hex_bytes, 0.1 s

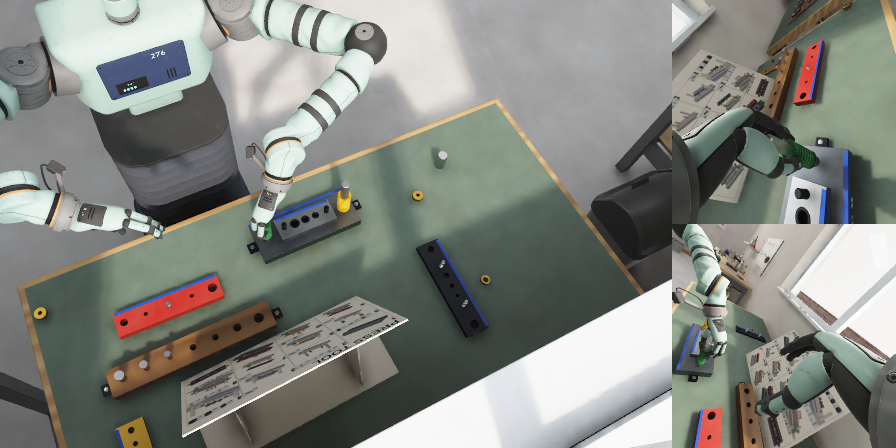R -309 914 436, 37 93 7, 92 -35 -19, 69, tips 12 -2 104, 20 80 106, 6 81 105. L -111 1134 561, -2 100 1, 32 0 95, 20, tips 12 -21 105, 20 -54 105, 5 -54 105. Base. Camera 1229, 4 89 45, 100 -4 0

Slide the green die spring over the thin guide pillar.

80080080080080080023280080080080080080080080080080180283B800800800EF0800800800800800800800800800800800800
